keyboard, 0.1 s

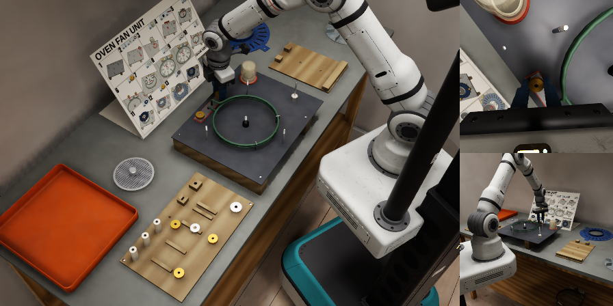R -32 1083 1083, 0 100 0, 52 0 -85, 25. Base. Camera 1170, 0 79 61, 100 0 0

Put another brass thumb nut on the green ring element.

> e11 x12
